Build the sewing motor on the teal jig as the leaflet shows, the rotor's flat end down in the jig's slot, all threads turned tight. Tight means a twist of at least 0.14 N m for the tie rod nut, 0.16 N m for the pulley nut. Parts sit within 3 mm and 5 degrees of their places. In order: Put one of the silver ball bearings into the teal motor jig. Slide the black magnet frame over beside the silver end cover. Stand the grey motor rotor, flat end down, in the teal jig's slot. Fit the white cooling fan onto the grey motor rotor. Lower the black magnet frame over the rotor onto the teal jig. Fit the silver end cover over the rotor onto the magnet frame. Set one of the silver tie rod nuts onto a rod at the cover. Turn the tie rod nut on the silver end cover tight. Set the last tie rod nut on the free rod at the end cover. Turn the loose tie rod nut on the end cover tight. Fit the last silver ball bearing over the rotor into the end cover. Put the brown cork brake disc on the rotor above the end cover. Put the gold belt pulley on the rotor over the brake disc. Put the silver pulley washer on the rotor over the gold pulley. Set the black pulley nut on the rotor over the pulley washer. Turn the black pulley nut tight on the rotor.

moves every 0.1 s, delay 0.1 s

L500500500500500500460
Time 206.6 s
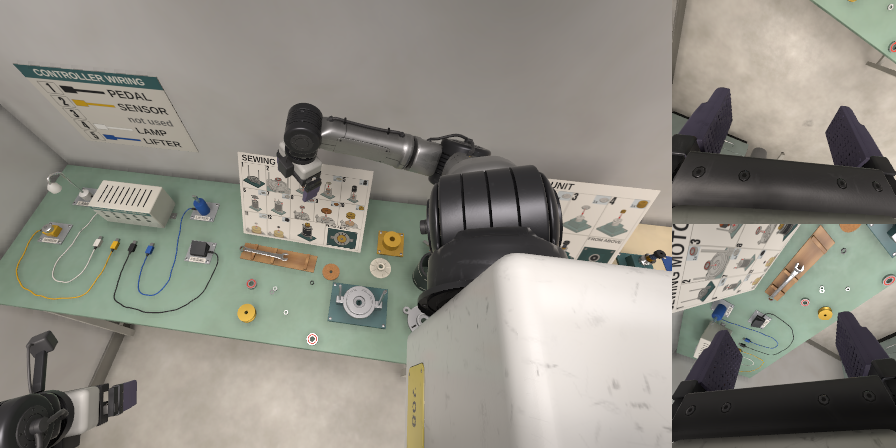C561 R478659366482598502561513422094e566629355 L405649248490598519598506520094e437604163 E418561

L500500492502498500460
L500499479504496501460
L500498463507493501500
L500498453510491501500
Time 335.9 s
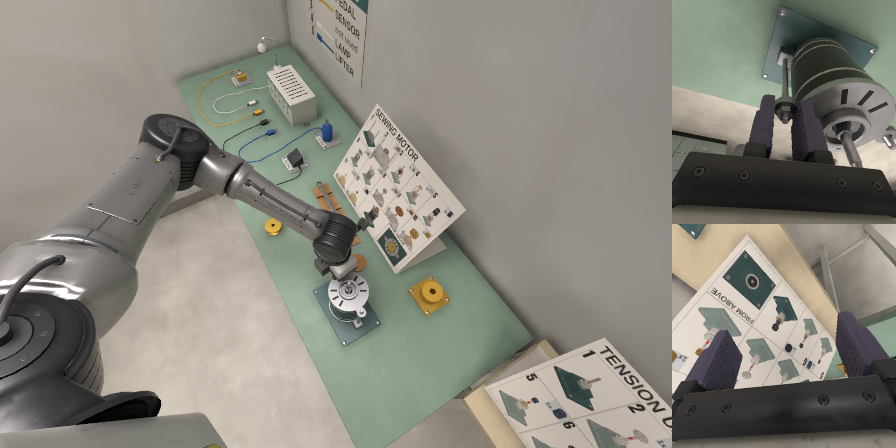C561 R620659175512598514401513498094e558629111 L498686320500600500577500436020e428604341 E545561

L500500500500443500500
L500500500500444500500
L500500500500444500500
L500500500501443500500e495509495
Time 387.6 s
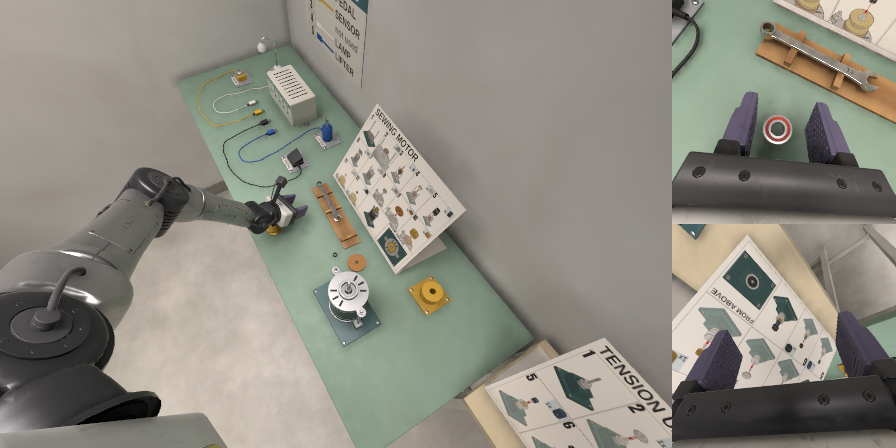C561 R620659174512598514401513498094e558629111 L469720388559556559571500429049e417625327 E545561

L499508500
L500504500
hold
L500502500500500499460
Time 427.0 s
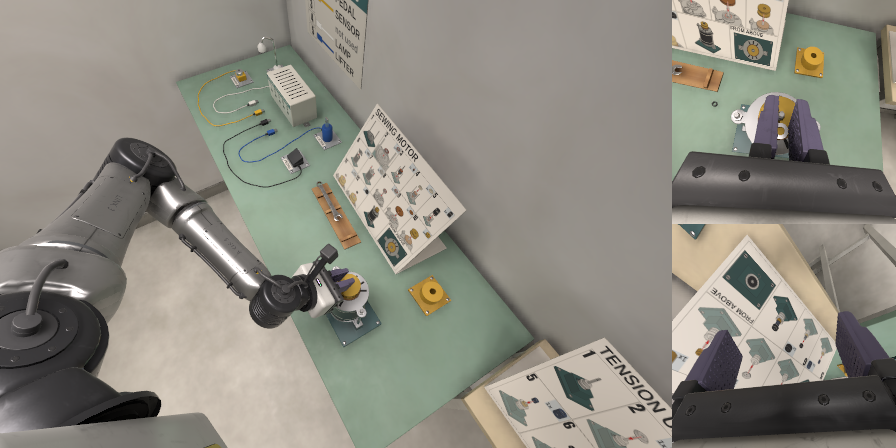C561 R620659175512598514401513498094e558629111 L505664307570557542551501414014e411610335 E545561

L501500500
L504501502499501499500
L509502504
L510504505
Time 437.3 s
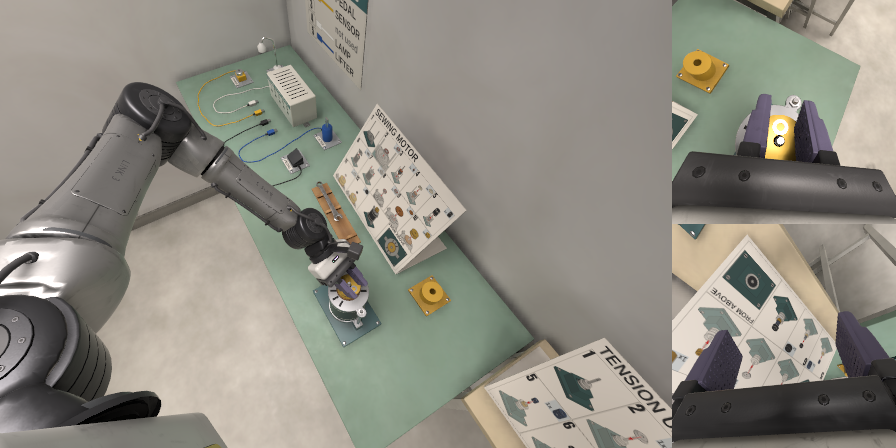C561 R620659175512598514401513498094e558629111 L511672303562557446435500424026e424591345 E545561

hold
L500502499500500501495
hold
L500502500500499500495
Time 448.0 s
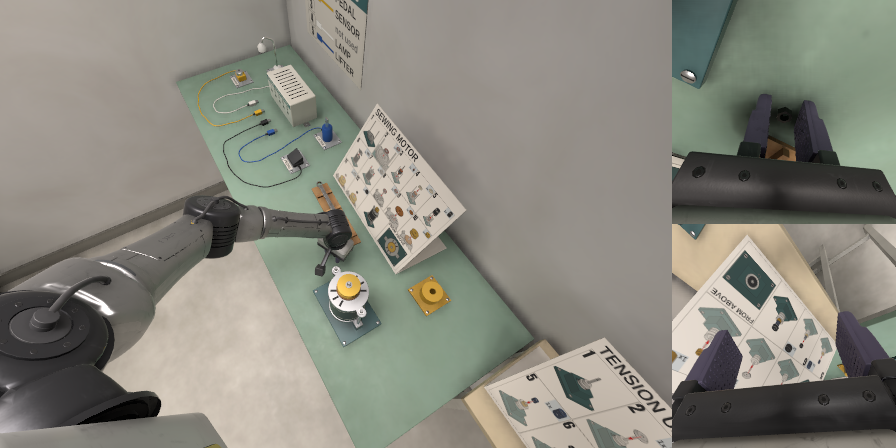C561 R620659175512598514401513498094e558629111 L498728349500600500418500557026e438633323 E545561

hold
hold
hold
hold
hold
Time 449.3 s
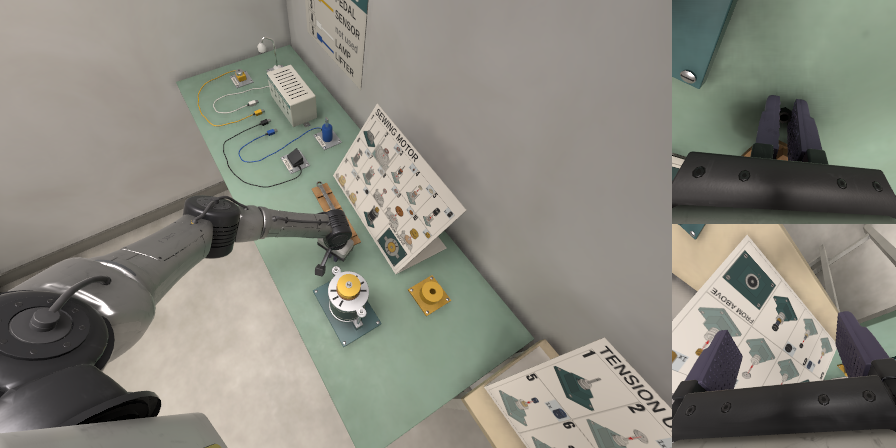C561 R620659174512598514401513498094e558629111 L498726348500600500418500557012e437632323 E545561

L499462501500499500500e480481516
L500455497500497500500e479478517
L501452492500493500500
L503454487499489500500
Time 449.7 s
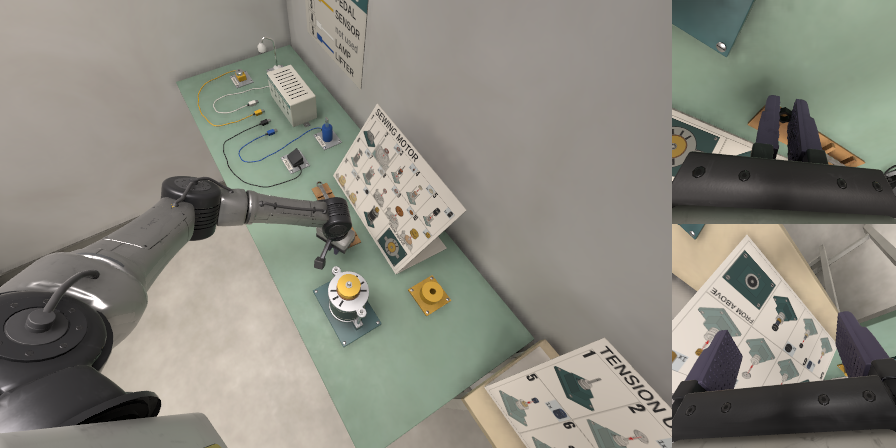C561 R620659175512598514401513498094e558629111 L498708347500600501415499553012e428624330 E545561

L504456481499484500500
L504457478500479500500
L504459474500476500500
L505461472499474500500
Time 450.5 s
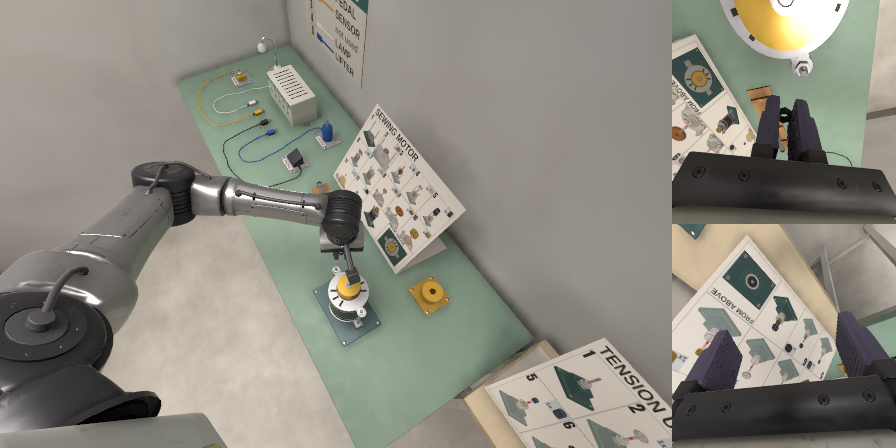C561 R620659175512598514401513498094e558629111 L503673324500600501401500483012e422620332 E545561

L507481463499468500500
L506489468499471500500
L505495475500477500500
L503499482500483500500
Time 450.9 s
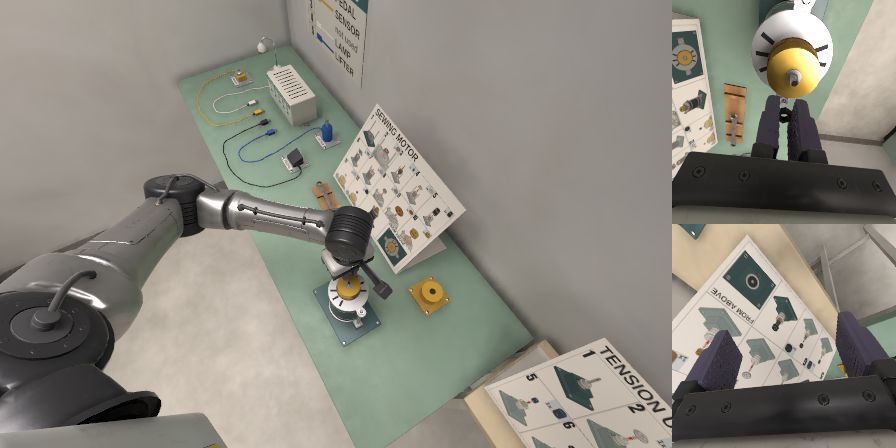C561 R620659175512598514401513498094e558629111 L505667311500600500417500444012e425626328 E545561

L502501490500490500500
L501500495500495500500
hold
hold
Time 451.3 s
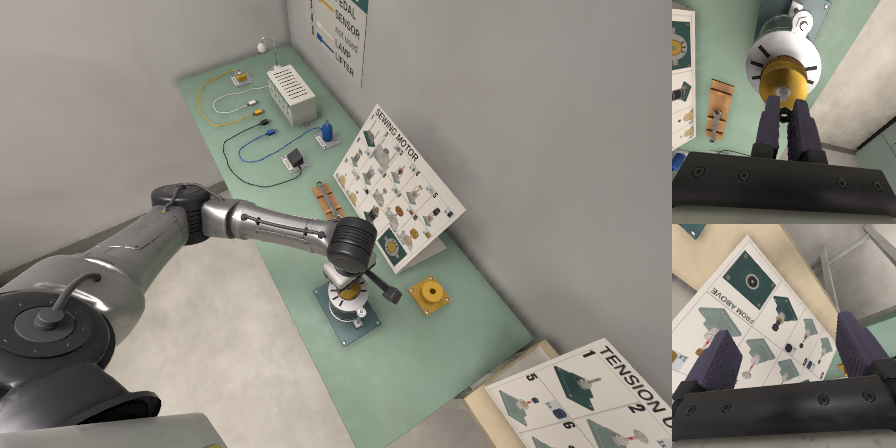C561 R620659175512598514401513498094e558629111 L506667308500600500423500436012e427628326 E545561

hold
L501507499
L502513499500499500500
L502512499
L501507500e501500500
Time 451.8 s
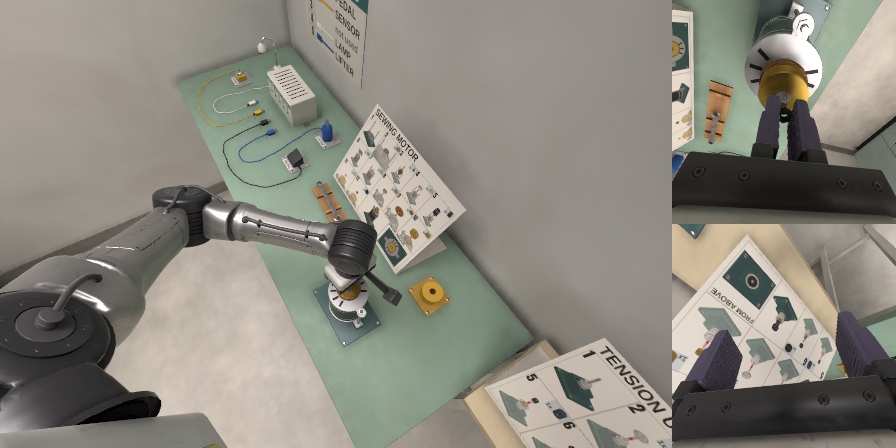C561 R620659174512598514401513498094e558629111 L506671307500600500424500436012e427629325 E545561

L500505500e500498501
L500505500
L500506499
L500506500
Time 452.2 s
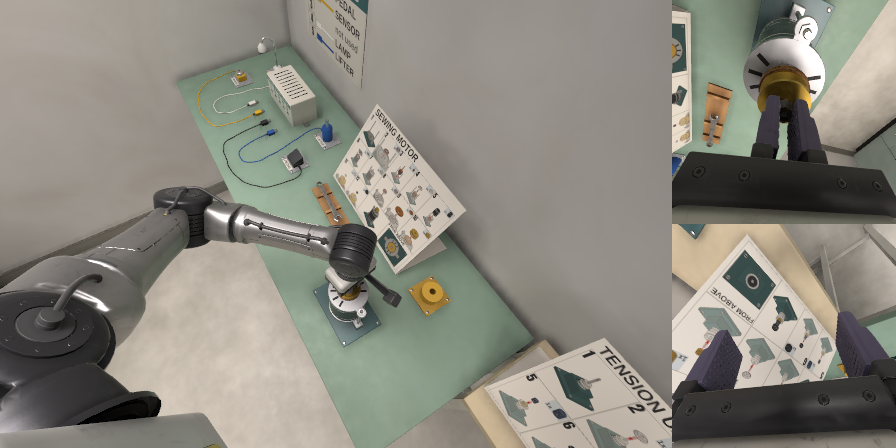C561 R620659175512598514401513498094e558629111 L507674307500600500424500436012e427629325 E545561

hold
L500502500
hold
hold
L500501500500524500500
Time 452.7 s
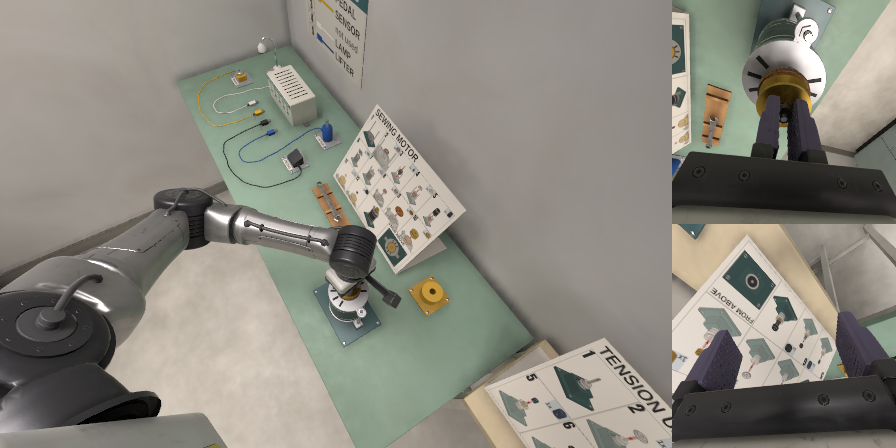C561 R620659175512598514401513498094e558629111 L507674307500600500424500436012e427630325 E545561

L500501500500549500500
L500501500500559500500
L500501500500559501500
L500501500500559501500e506482514
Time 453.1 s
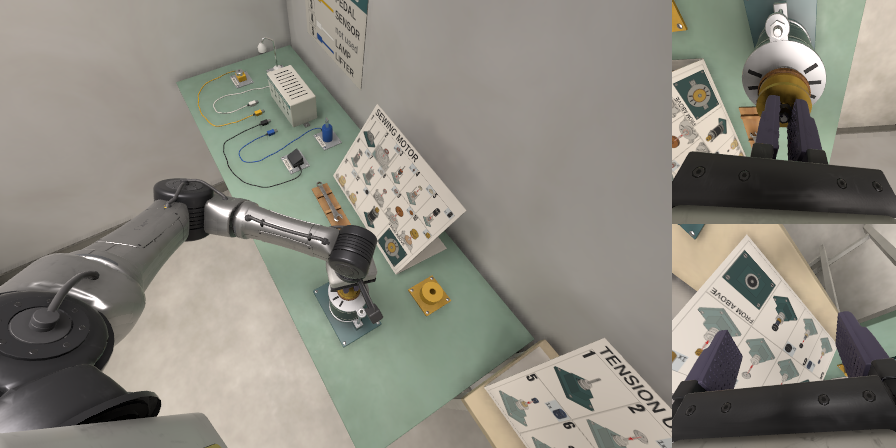C561 R620659175512598514401513498094e558629111 L507674307500600500400500498012e428624330 E545561

L500501500500559500500
L500501500499559500500
L500500499500559500500
L500500500500558500500
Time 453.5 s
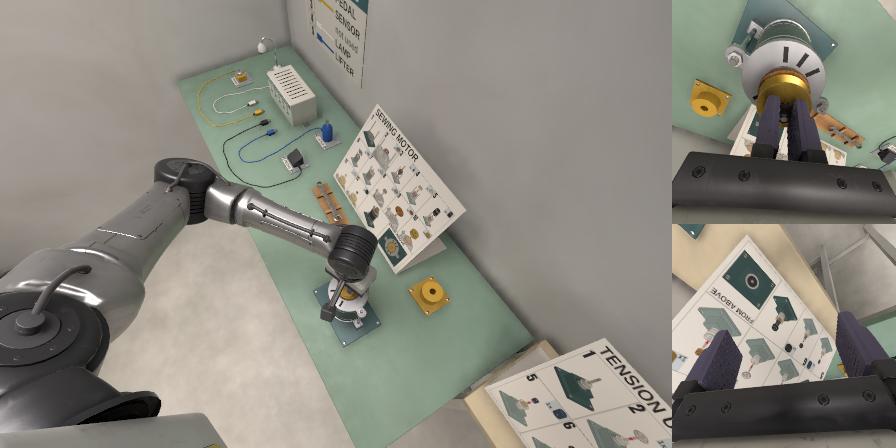C561 R620659175512598514401513498094e558629111 L507674307500600500435500576012e430617335 E545561

L500500500500559500500e507484509
L500500500500559500500
L501500500500559500500
L500500500500559500500
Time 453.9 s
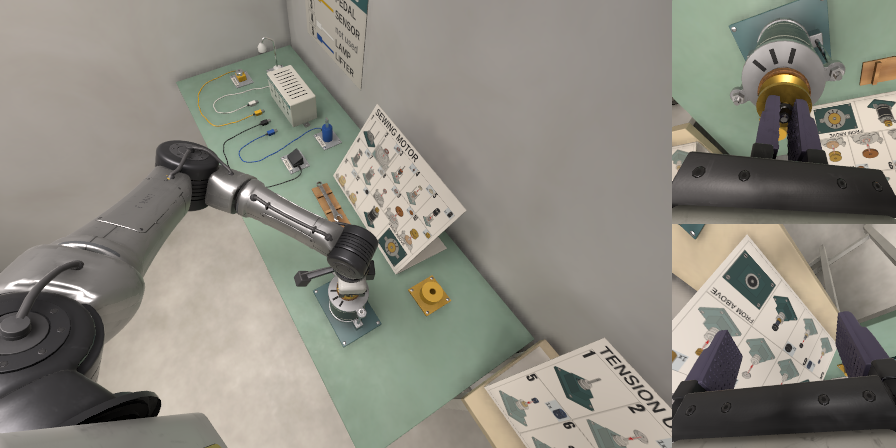C561 R620659175512598514401513498094e558629111 L506674307500600500516500599012e433611338 E545561

L500500500500559500500
L500500500500559500500e509485507
L501500500500559500500
L501500499500558500500
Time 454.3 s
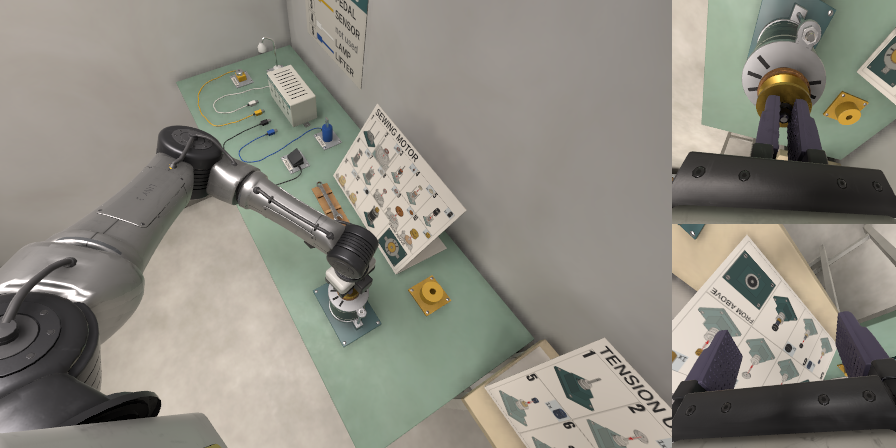C561 R620659175512598514401513498094e558629111 L506674308500600500586500550012e436605341 E545561

L501501499500559500500
L500501500500560500500
L500501500500559500500
L500501499500558500500e510484505
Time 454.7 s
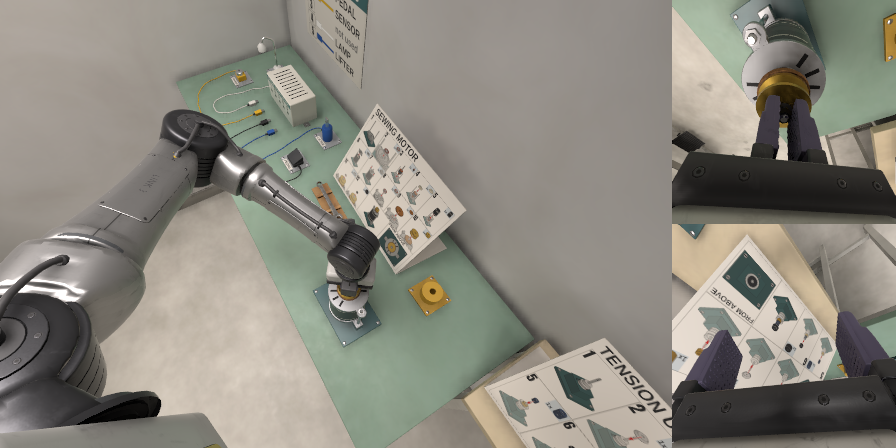C561 R620659175512598514401513498094e558629111 L506674308500600500594500466012e439599343 E545561

L501501499500559500500
L501500500500559500500
L500500499500555500500
L500500499500535500500
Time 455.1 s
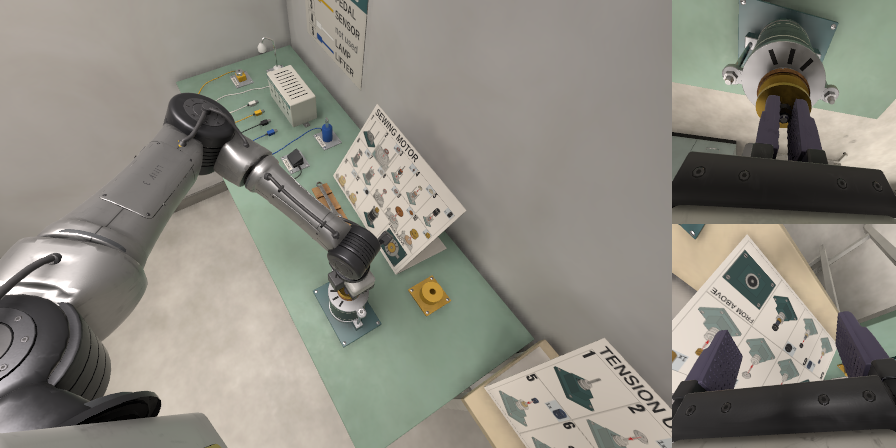C561 R620659175512598514401513498094e558629111 L507674307500600500534500406012e443593345 E545561

L500500500500513500500
hold
hold
L501500500500500500510
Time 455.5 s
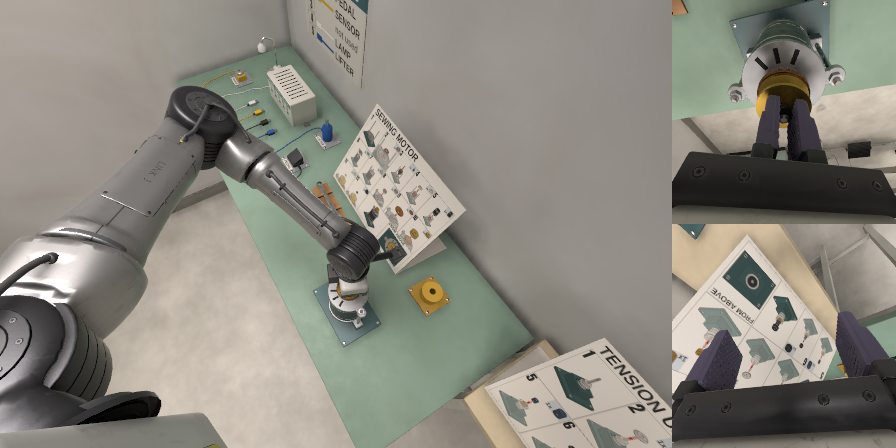C561 R620659175512598514401513498094e558629111 L507674307500600500514500401012e443592345 E545561

L501500500500500500508
hold
hold
hold
hold
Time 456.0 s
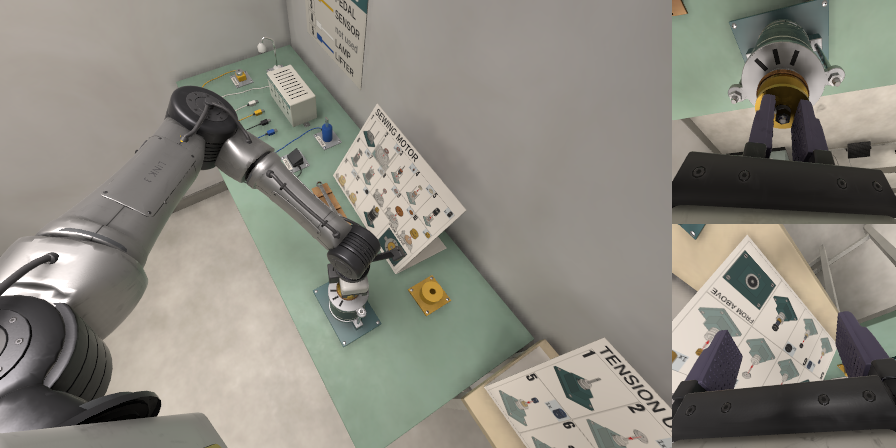C561 R620659175512598514401513498094e558629111 L507674307500600500514500401020e443592345 E545561

L500500500500496500500
L499500500500476500500
L499500500500454500500
L499501499500443500500
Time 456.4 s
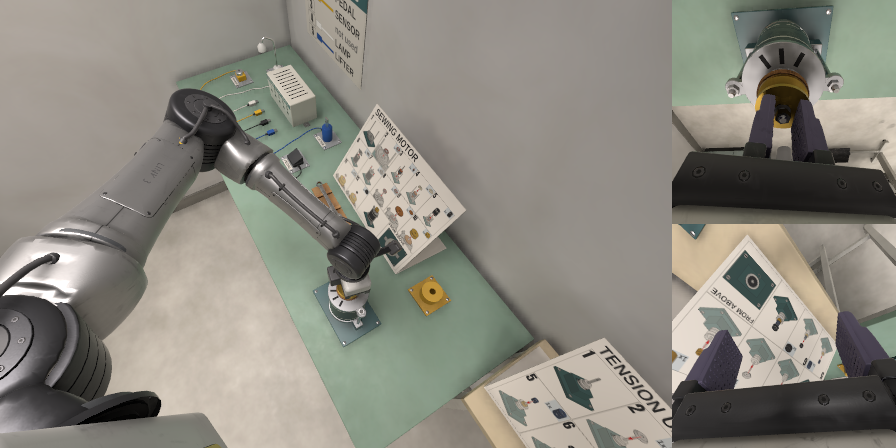C561 R620659175512598514401513498094e558629111 L507674307500600500547500412020e441595344 E545561

L500500500500441500500
L500500500500441500500e493511497
L500500501500442500500
L500500500500441500500
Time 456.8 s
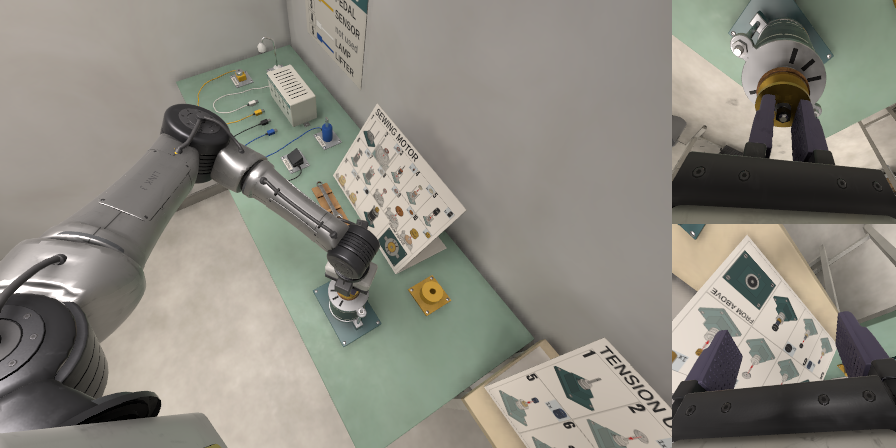C561 R620659175512598514401513498094e558629111 L507674307500600500598500479020e438600343 E545561

L499500500500442500500
L500500500500441500500
L500500500500442500500
L500501500501442500500
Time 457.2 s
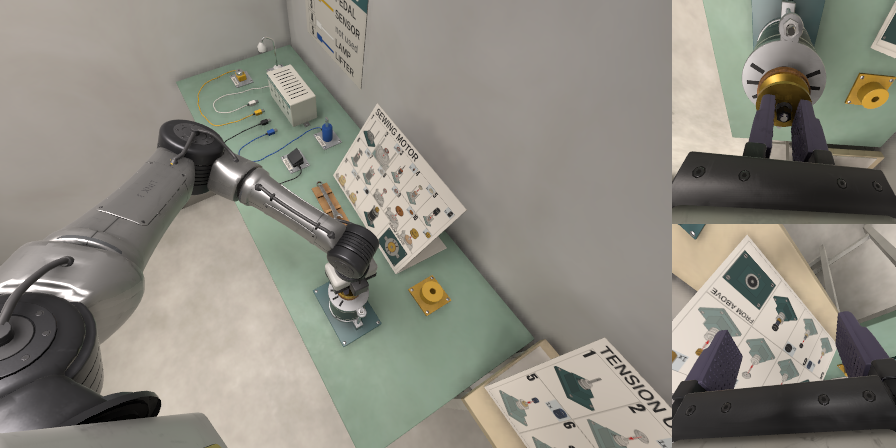C561 R620659175512598514401513498094e558629111 L507674307500600500579500561020e434607340 E545561

L500501500500441500500e495511494
L500500500500442500500
L500500501500441500500
L500500499500441500500
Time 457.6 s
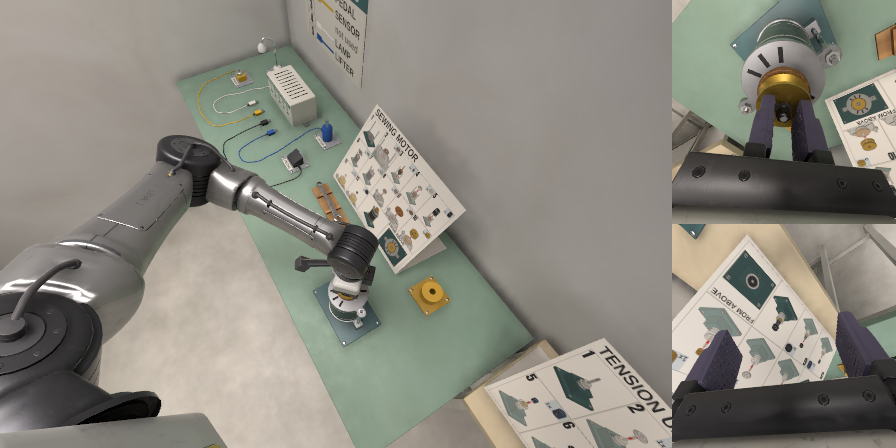C561 R620659175512598514401513498094e558629111 L507675308500600500503500600020e432612337 E545561

L500500499500441500500
L500500500500442500500e496512493
L500500500500442500500
L500500500500441500500
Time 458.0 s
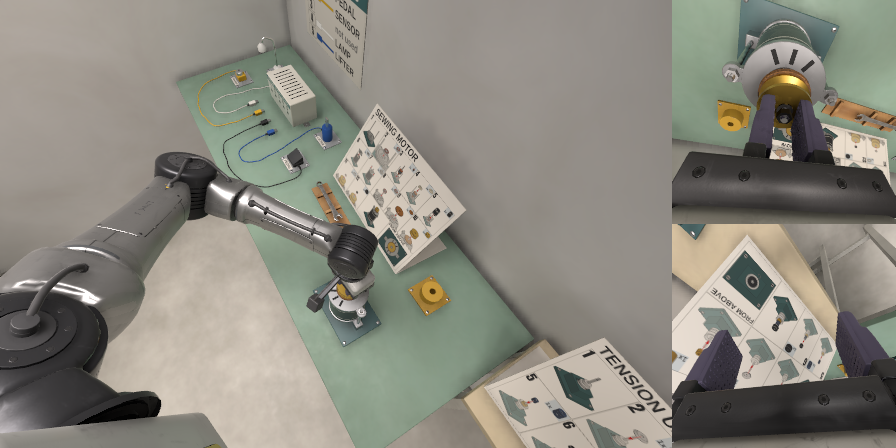C561 R620659175512598514401513498094e558629111 L506674308500600500426500567020e430618334 E545561

L500501500500441500500
L500500500501442500500
L500500500501442500500e496514489
L500500500500442500500
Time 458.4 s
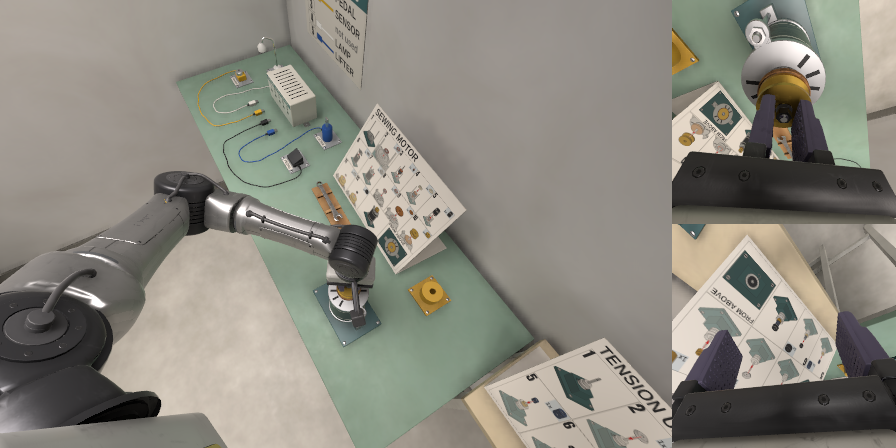C561 R620659175512598514401513498094e558629111 L506674307500600500401500486020e428625329 E545561

L500500500500446500480
L500501500500466500500
L500500500500487500500
hold
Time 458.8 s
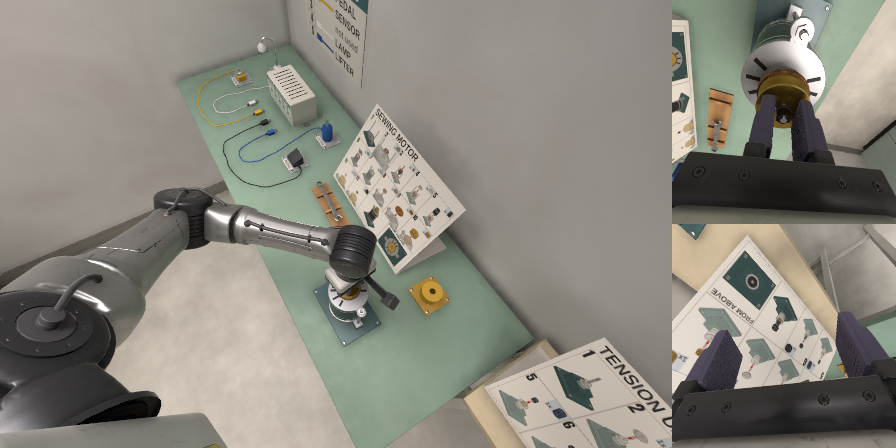C561 R620659175512598514401513498094e558629111 L506675307500600499422499438018e427630325 E545561

hold
hold
L500500500500505500500
L500500500500525500500
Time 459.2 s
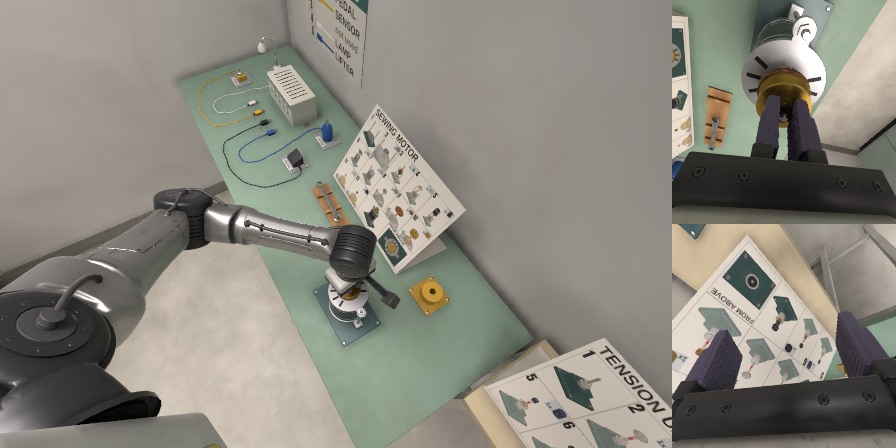C561 R620659175512598514401513498094e558629111 L506675307500600500420499440012e427629325 E545561

L500500500500546500500e504485513
L500500499500557500500
L500500500500559500500
L500500499499559500500
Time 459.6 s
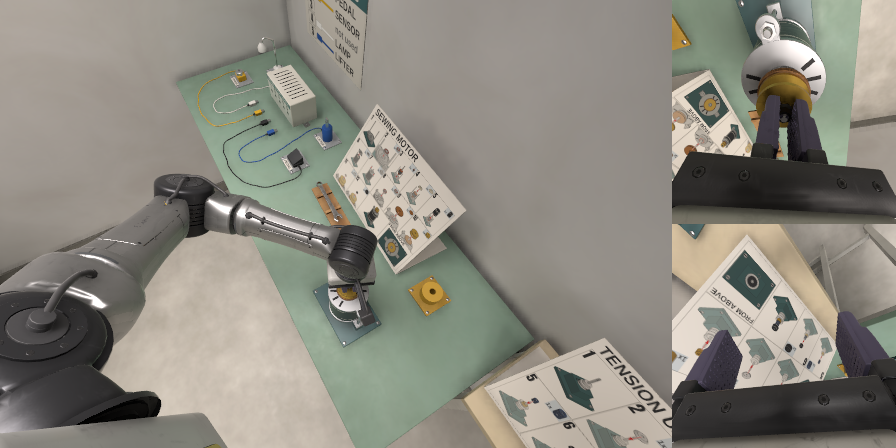C561 R620659175512598514401513498094e558629111 L506674307500600500401500512012e428623330 E545561

L500500500499559500500e505483512
L500500500500559500500
L500500500500559500500
L500500499500559500500
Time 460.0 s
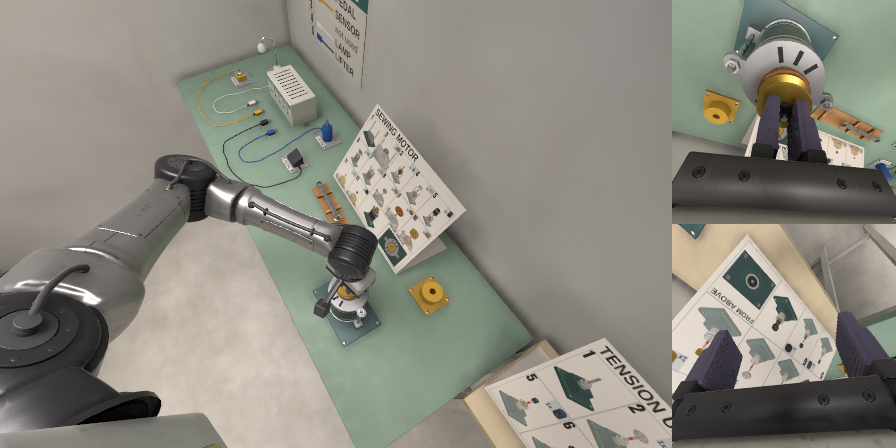C561 R620659175512598514401513498094e558629111 L507674307500600500446500584012e430616335 E545561

L500500499500559500500e507484509
L500500500500559500500
L500500500500559500500
L500500500500559500500
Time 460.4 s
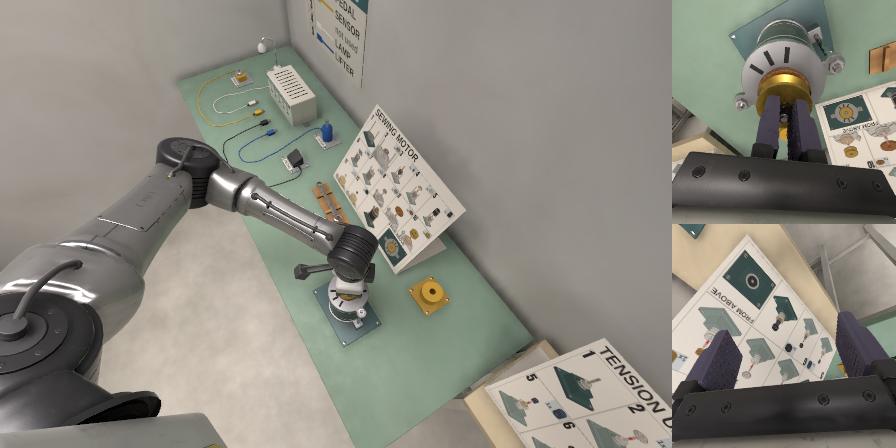C561 R620659175512598514401513498094e558629111 L507675307500600500531500595012e433610338 E545561

L500500500500559500500
L500500500500559500500
L500500500500558500500e509484507
L500500500500558500500
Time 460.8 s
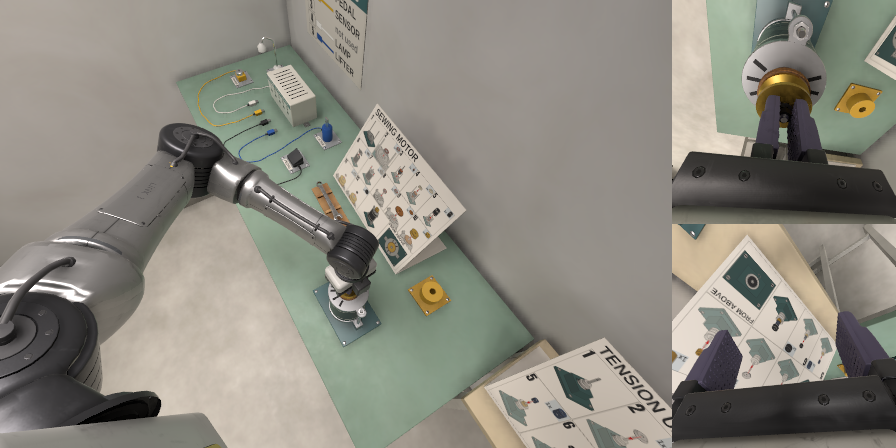C561 R620659175512598514401513498094e558629111 L506675307500600500593500537012e436604341 E545561

L500500500500559500500
L500500500500559500500
L501500500500559500500
L501500500500559500500
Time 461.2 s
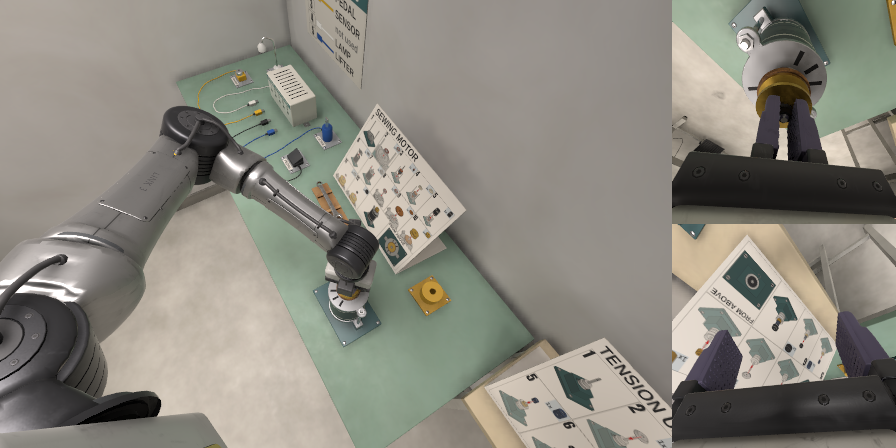C561 R620659175512598514401513498094e558629111 L506675307500600499588500453012e439599343 E545561

L501500500500560500500
L500500500500559500500e510485504
L500500500500555500500
L500500500500535500500
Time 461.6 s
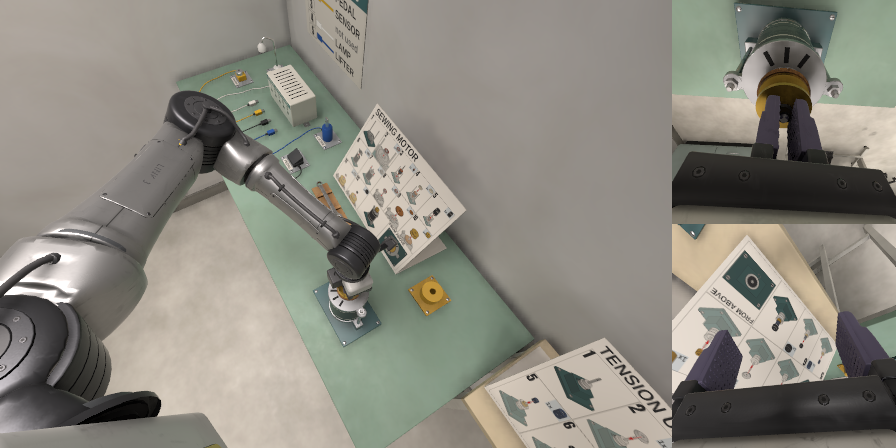C561 R620659175512598514401513498094e558629111 L506675308499600500521500402012e443593345 E545561

hold
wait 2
L501500500500500500510
L501500499500500500508
hold
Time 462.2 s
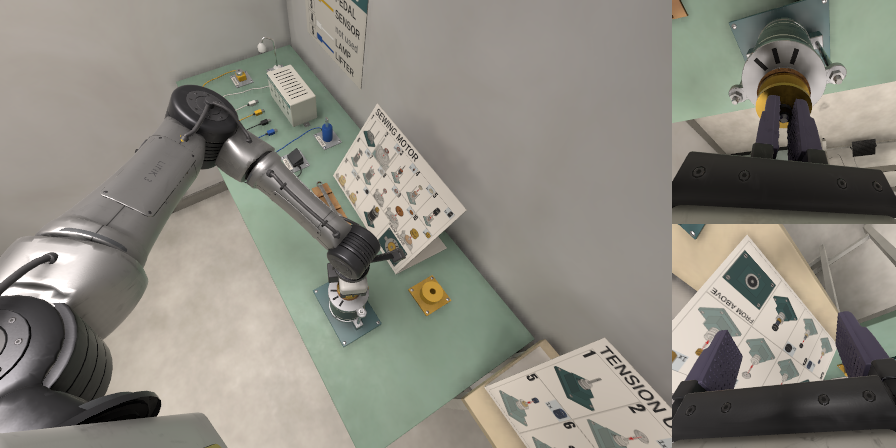C561 R620659175512598514401513498094e558629111 L506675307499600500511500401012e444592345 E545561

hold
L500500500
hold
L500500501500487499500
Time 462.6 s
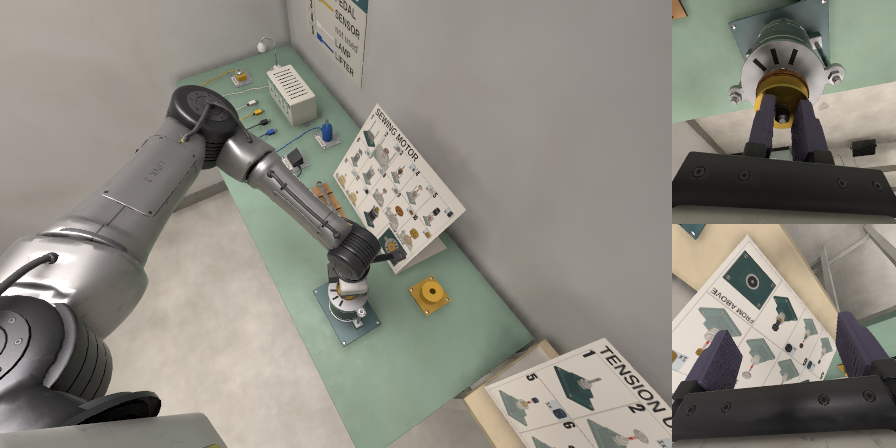C561 R620659175512598514401513498094e558629111 L506675307499600500511500401020e444592345 E545561

L500500500500464499500
L499500500500448500500
L499501500500442501500
L500501500500441500500e492511497
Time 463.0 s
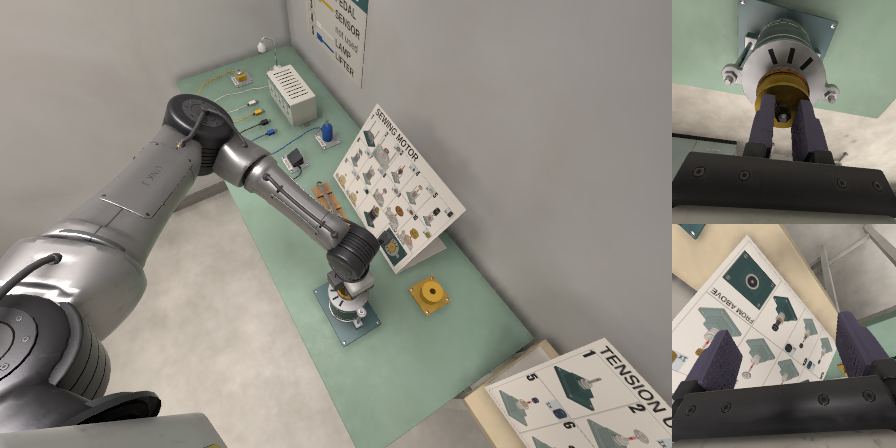C561 R620659175512598514401513498094e558629111 L506674307500600500570500429020e440597344 E545561

L500500500500441500500
L500500500500442500500
L500500500500441500500
L500500500500441500500
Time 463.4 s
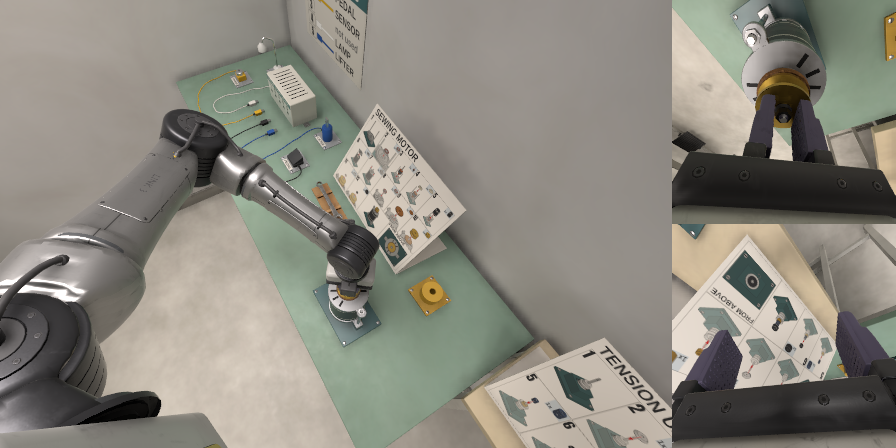C561 R620659175512598514401513498094e558629111 L506675307500600499600500508020e437603342 E545561

L500500500501441500500
L500500500501441500500e494512495
L500500500500442500500
L500500501500442500500
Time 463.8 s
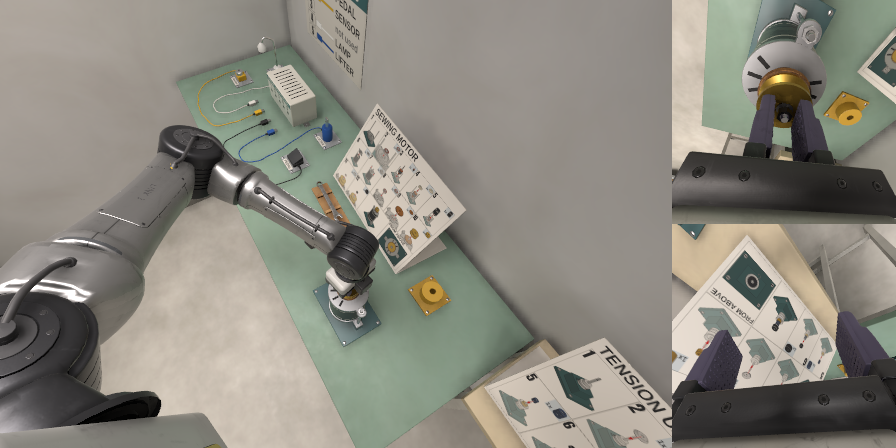C561 R620659175512598514401513498094e558629111 L507675307500600500558500582020e434608339 E545561

L500501500500441500500
L500501500500442500500e494513493
L500500500500441500500
L500500500500441500500
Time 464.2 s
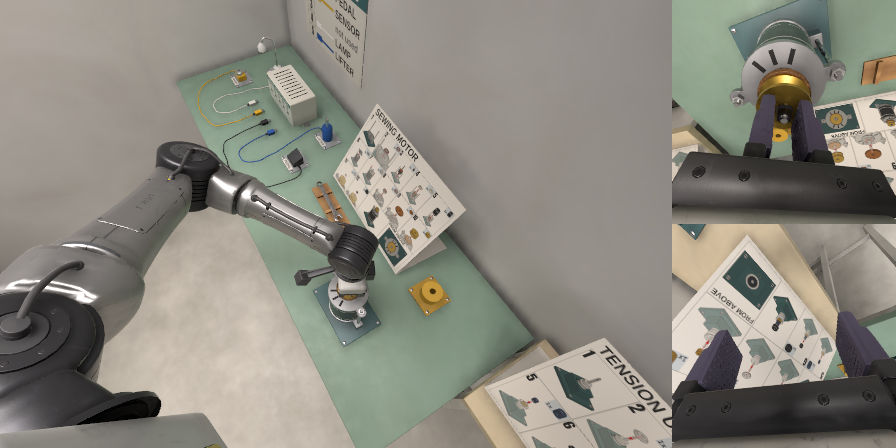C561 R620659175512598514401513498094e558629111 L507675308500600500474500597020e431614336 E545561

L500500499500442500500e495513492
L500500499500442500500
L500500500501442500500
L500500500501442500500
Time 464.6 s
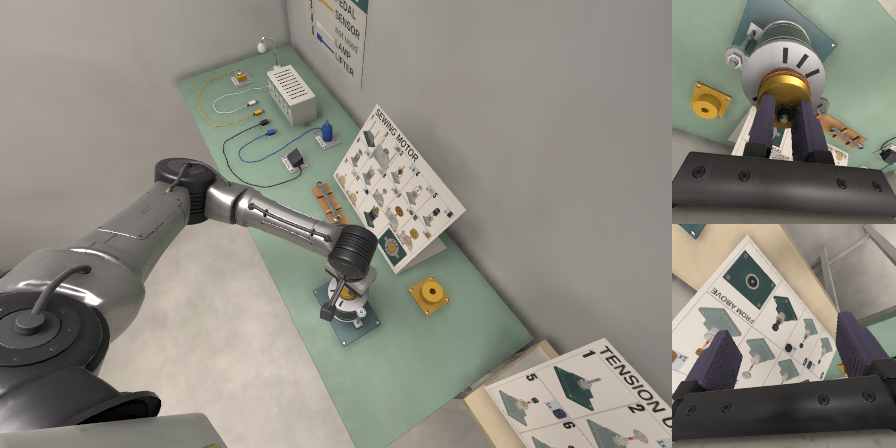C561 R620659175512598514401513498094e558629111 L506675307500600500410500543020e429621332 E545561

L500500500500441500500e495514490
L500500500500441500500
L500500500501441500500
L500500500501455500480
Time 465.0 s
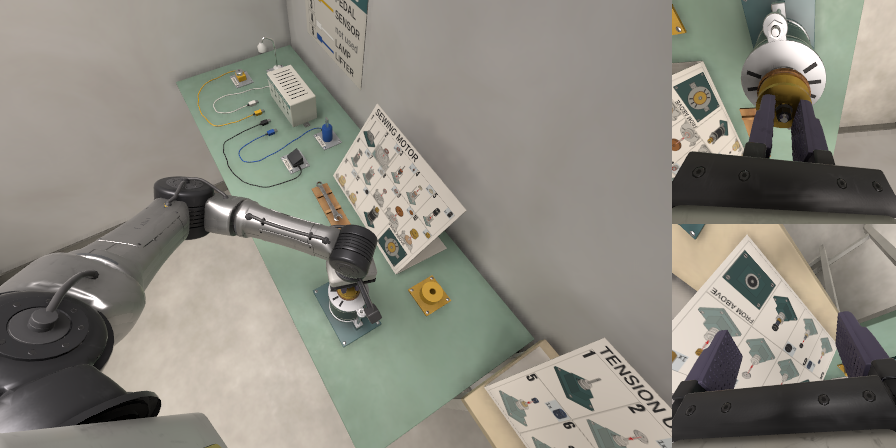C561 R620659175512598514401513498094e558629111 L506675307499600500409499458020e427628327 E545561

L500500500500478500500
L500500501
hold
hold
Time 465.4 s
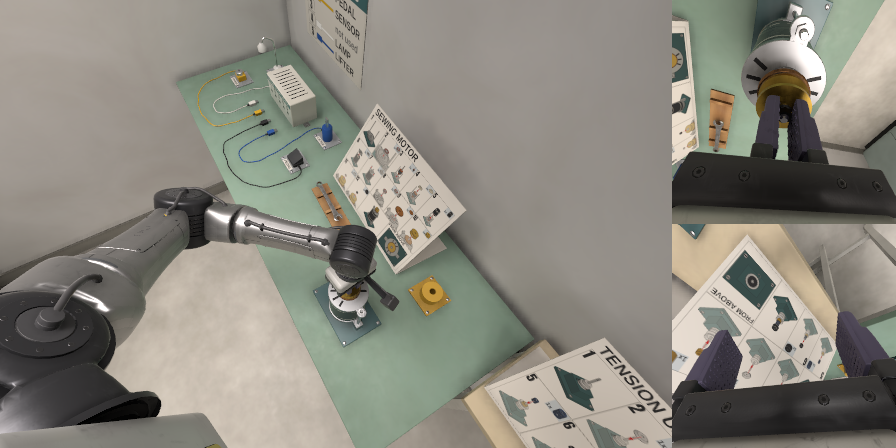C561 R620659175512598514401513498094e558629111 L507675307500600499419499441012e427629325 E545561

hold
L500500500500513500500
L500501500500536500500e502487511
L500501500500553500500
L500501500500558500500
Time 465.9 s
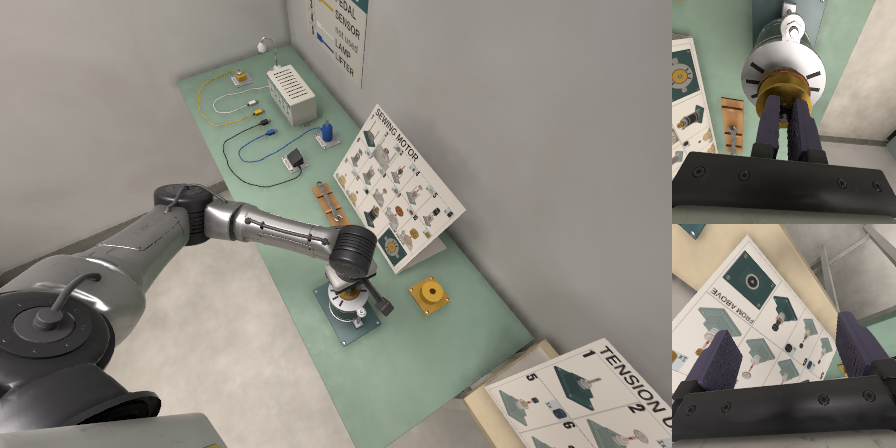C561 R620659175512598514401513498094e558629111 L507675307500600500404500472012e428625329 E545561

L500501500500559500500
L500501500500559500500
L500501500500559500500e505483512
L500500500500559500500
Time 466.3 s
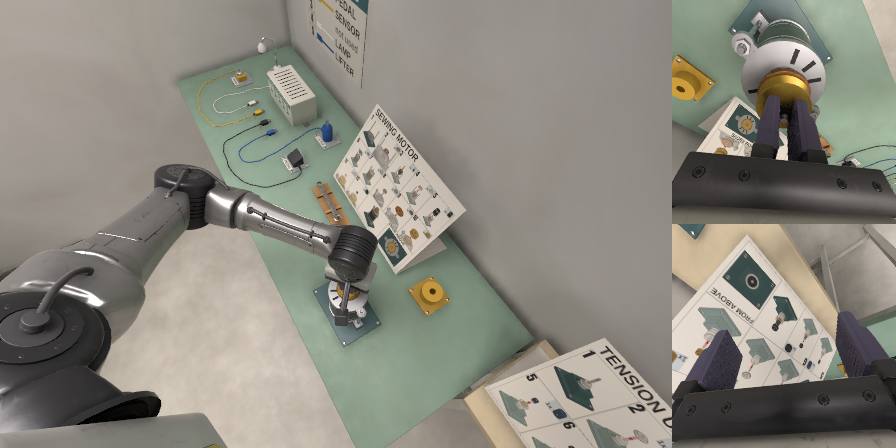C561 R620659175512598514401513498094e558629111 L507675307500600500417500556012e430618334 E545561

L500500500500559500500
L500500500500559500500
L500500500500558501500
L500500500500558501500e508485508
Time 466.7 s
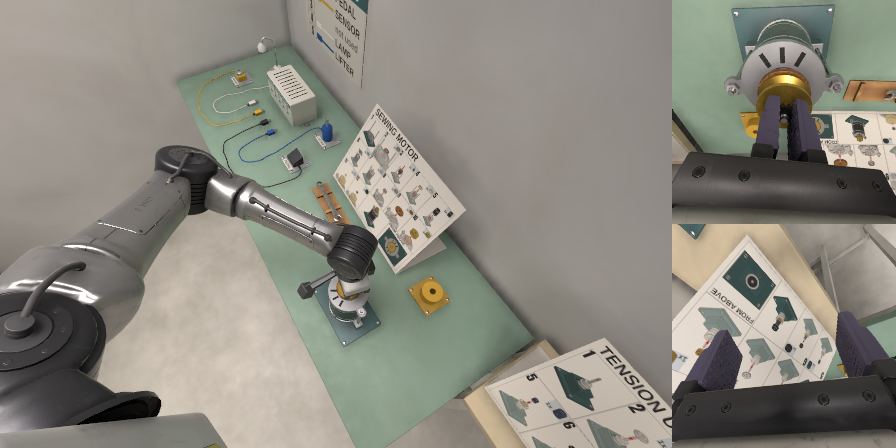C561 R620659175512598514401513498094e558629111 L506675307500600500491500600012e432613337 E545561

L500500500500559500500
L500500500500559500500
L500500500500559500500
L500500500500559500500
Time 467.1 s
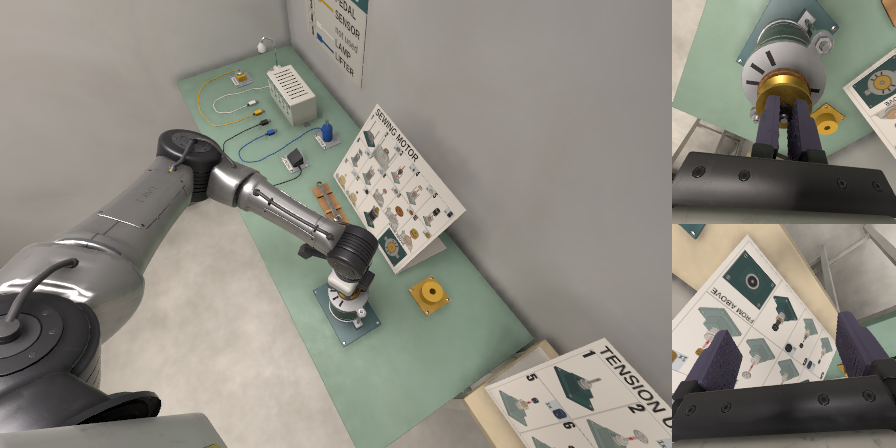C561 R620659175512598514401513498094e558629111 L506675307500600500570500571012e435607340 E545561

L500501500500559500500e509485506
L500501500500559500500
L500501500500559500500
L500501499500559500500
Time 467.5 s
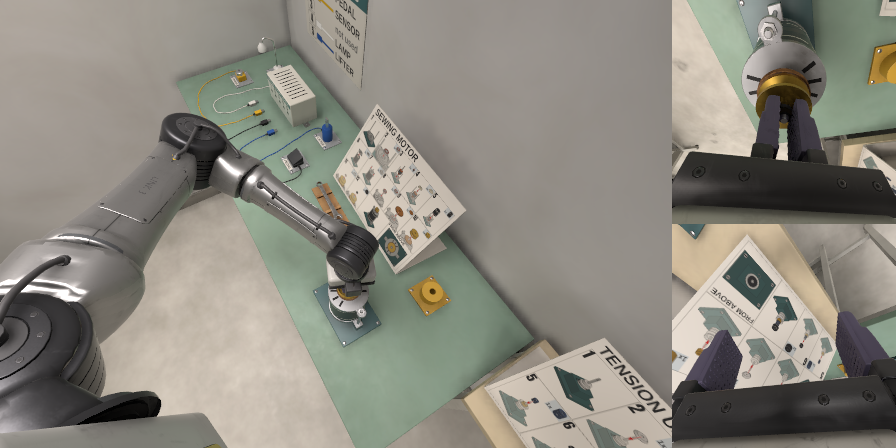C561 R620659175512598514401513498094e558629111 L506675308500600500600500491012e438601343 E545561

L500501500500559500500
L500501500500559500500
L500501499500560500500e512484504
L500500499500559500500
